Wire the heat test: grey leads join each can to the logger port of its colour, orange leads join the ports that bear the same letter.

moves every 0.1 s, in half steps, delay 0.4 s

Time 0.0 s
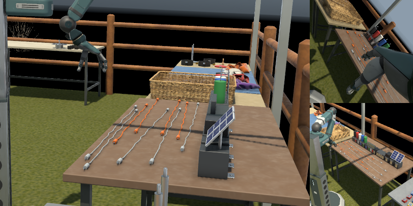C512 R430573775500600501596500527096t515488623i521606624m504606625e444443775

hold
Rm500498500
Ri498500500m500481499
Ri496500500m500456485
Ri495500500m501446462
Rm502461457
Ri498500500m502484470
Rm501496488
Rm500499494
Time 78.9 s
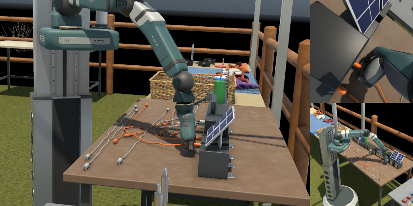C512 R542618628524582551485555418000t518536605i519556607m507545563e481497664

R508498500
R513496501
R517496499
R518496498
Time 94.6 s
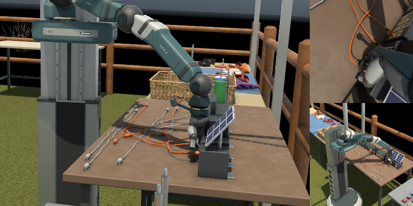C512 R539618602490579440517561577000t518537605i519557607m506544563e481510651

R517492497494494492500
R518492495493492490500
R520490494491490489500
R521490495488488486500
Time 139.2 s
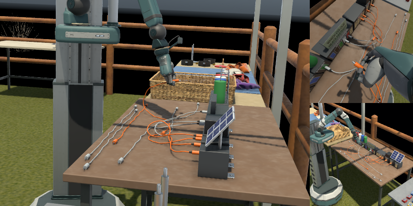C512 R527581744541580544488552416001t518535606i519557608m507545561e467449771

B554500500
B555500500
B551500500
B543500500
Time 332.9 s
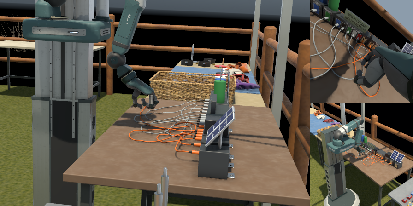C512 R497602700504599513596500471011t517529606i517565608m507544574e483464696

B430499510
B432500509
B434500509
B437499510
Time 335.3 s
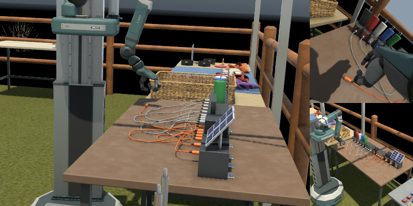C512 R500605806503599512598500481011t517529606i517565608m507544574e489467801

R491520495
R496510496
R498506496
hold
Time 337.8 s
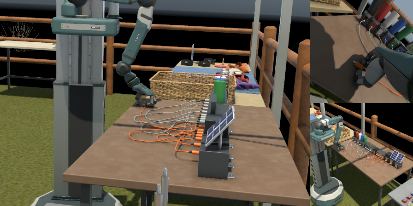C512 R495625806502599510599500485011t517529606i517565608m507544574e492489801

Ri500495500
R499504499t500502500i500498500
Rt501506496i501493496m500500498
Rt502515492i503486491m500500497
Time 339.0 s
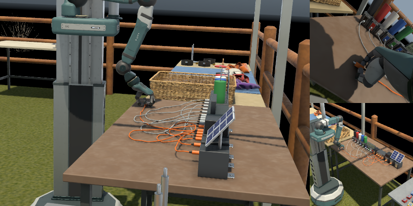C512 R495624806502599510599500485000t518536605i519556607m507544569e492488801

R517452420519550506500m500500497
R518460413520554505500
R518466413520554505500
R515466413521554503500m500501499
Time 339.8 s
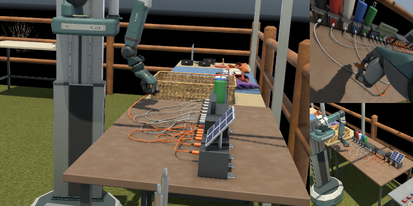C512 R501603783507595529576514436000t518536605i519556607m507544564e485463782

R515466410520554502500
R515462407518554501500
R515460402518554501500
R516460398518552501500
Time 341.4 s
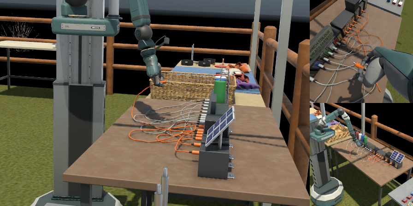C512 R514581730544581538487548413000t518536605i519556607m507545563e463445758

B527500500
B535500500
B541500500
B547500500
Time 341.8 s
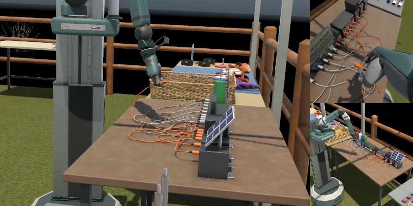C512 R514581727544581538487548413000t518536605i519556607m507545563e463444756

B553500500
B558500500
B562500500
B566500501
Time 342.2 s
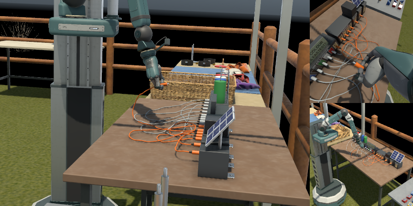C512 R514581711544581538487548413000t518536605i519556607m507545563e464444741

B568500501
B570500500
B571500500
B571500501
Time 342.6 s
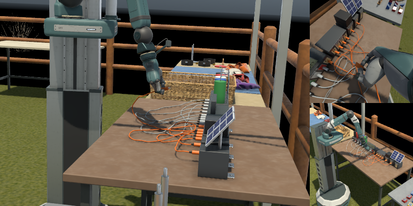C512 R515581685544581538487548413000t518536605i519556607m507545563e465444716

B569500501
B567500500
B564500500
B561500500
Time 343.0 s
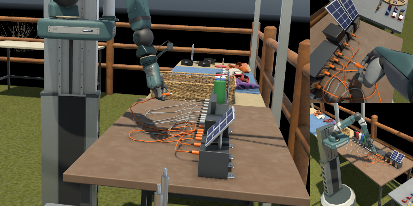C512 R516581654544581538487548413000t518536605i519556607m507545563e465444686

B557500500
B551500500
B545500501
B539500501
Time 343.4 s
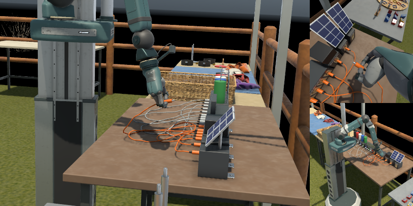C512 R517581625544581538487548413000t518536605i519556607m507545563e466444656

B531500500
B524500500
B517500500
B509500500
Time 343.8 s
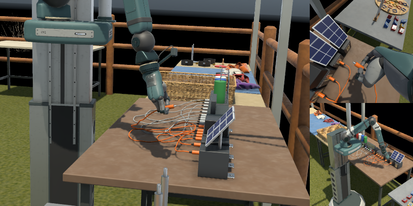C512 R517581604544581538487548413000t518536605i519556607m507545563e467444633

hold
hold
hold
hold
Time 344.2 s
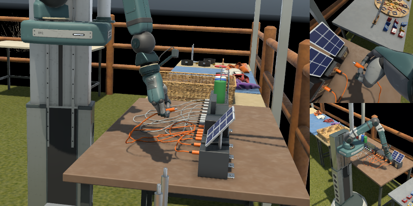C512 R518581594544581538488548413000t518536605i519556607m507545563e467444622

hold
hold
hold
R501516496
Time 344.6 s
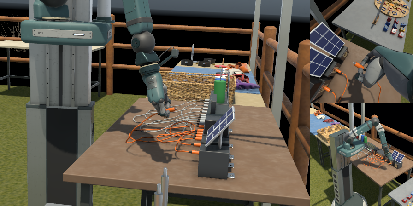C512 R518581594544581538487548413000t518536605i519556607m507545563e467444622

R505534491
R507552487500502500500
R507566484t503520488i505479484
R508582480500502500500
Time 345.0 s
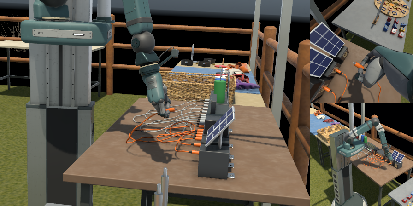C512 R518581594544581538488548413000t518536605i519556607m507545563e467444622

R512594476500504500500
R519602474
R525600474499502499500
R530576476
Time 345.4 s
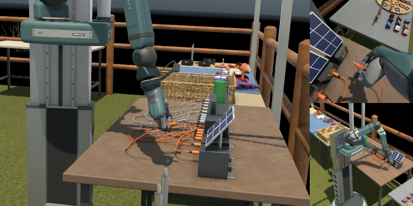C512 R519594591544581538487548413000t518536605i519556607m507545563e471454618

R536546482499500499500
R529522489499498499500
R520508494
R511502497
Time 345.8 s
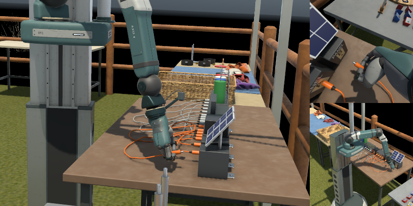C512 R524615586545581538485548414000t518536605i519556607m507545563e476476614

R507500498500500500500
hold
hold
hold
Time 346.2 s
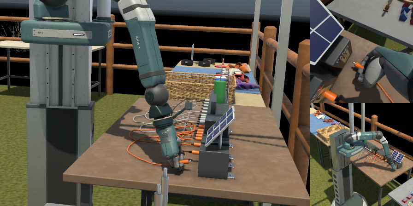C512 R530620584545581538487548413000t518536605i519556607m507545563e477485614

R504496496505496510500
R507494493509492517500
R510494493512490519500
R510494493513490521500
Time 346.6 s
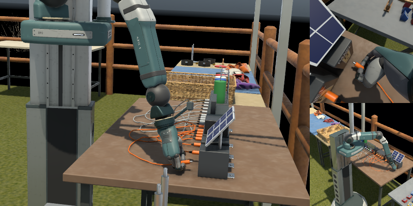C512 R531620584545581538487548413000t518536605i519556607m507545563e477486614

R510492493513490521500
R508492494512490517500
R507496496507494510500
R506498497
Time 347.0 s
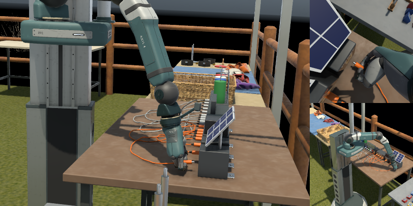C512 R532619583533582546486553416000t518536605i519556607m507545563e477487614

R506500500
R510498498500500500500
R511498497
R510500498
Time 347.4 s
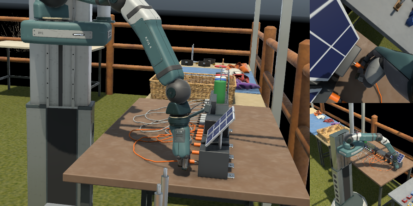C512 R534618582521582554484557419000t518536605i519556607m507545563e477492614

R510500498
hold
hold
R504498498
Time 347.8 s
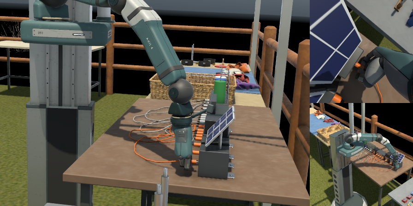C512 R535618582521582554484557420000t517536605i519556607m507545563e477494615

hold
R508498500
R514498499
R517496499
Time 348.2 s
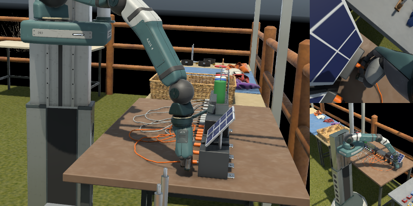C512 R536618582521582554484557420000t517536605i519556607m507545563e478495615

R520494499
R523494496
R525494496t504521487i505479485
hold
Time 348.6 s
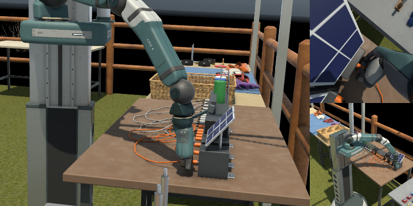C512 R536618582521582554484557420000t516536605i519556607m507545563e478495615

hold
hold
R507498501500500500500t503511494i503488493
R500498500t501500500i500499500
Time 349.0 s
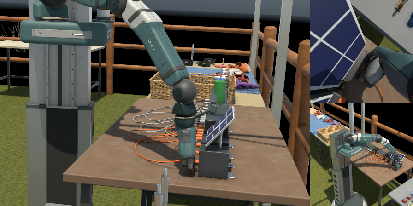C512 R538618582521581554483557420000t515536605i519557607m507545563e478496615

R499498499t500498500i500501500
R497498497t500496500i500503499
R493490493500502500500t500493500i499506499m500499503
R487478488500504500500t501493501i499507499m500499507
R475466482500506500500t502497501i500504500m500498507
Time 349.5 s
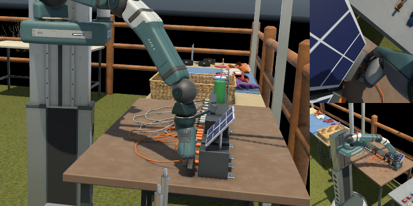C512 R538617582522581554483557420001t515536605i518558608m507545563e478496615

R465460481500506500500t502500501m499500506
R456454486500506500500m499500504
R450454492500506500500m500500503
R459462500501506501500m500500502
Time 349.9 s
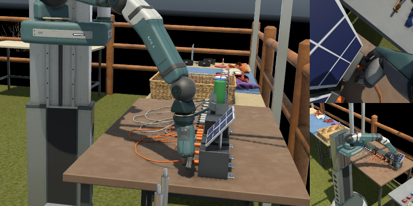C512 R536615581522582553482557420010t515529605i518564607m507544566e477493614

R468474503
R483486501
R494496500500500500500
hold
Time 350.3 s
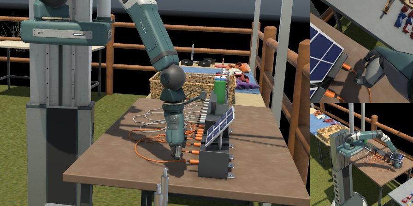C512 R527606577525582552478557421011t517529606i518566607m506543573e474479611

hold
R478490509500502500500t500493500i499506500
R451478517500504500500t498484505i497517507
R430466525500506500500t498481513i497525517
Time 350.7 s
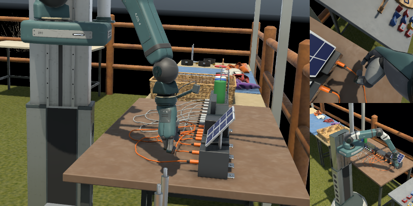C512 R523602577526582552476557421011t517529606i518566607m506543574e472473611

R416460528501508501500t499475516i499533514
R404456533501510501500t501473510
R398454536501512501500t501482504
R415460530501510501500t499492500
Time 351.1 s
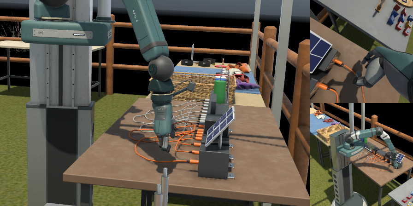C512 R518600579527582551475557422022t517522608i517573610m506543574e471468610

R439472522501508501500t499497499
R462484514
R479490508500502500500
hold
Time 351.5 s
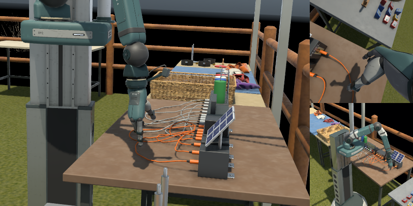C512 R498590586531582549469557424069t516490624i515606624m506543574e462451611

hold
hold
hold
hold
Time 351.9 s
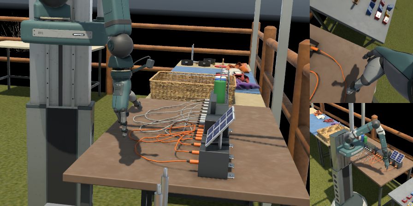C512 R489586589533581548466557425072t515488623i516606624m506543574e457444611

hold
hold
hold
hold
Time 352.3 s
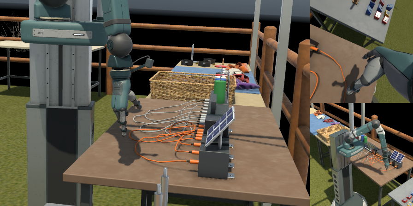C512 R488586589533581548466557426072t515487623i516606624m506543574e457444611

hold
hold
hold
hold
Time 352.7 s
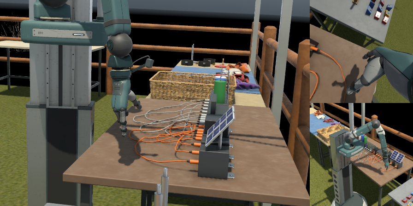C512 R488586589533581548466557426072t515487623i516606624m506543574e457444611

hold
hold
hold
hold
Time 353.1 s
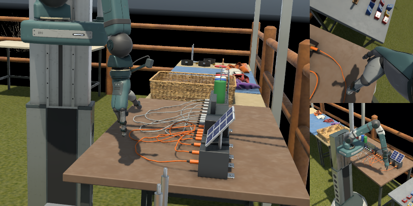C512 R488586589533581548466557426072t515487623i516606624m506543574e457444611

done
